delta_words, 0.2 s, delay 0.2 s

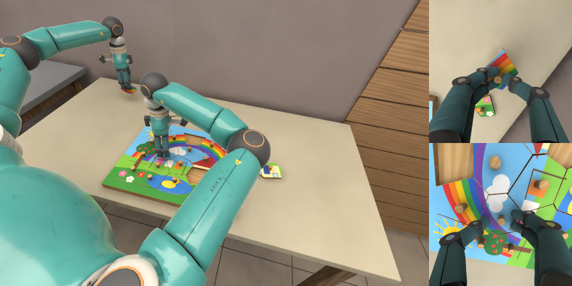R -138 522 494, 1 100 1, 7 0 -100, 34, tips 0 -26 145, 12 25 146, -12 24 146. L -356 494 839, 0 100 0, -8 0 100, 3, tips 0 10 145, 12 -10 146, -12 -9 147. Base. Camera 1325, 4 70 71, 100 -6 0

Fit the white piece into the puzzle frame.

R right 34 up 25 near 5 cw 1 close 3t500501500i500498500m500500500 L right 62 up 5 near 56 cw 31 close 2t500499500i500501500m500501500
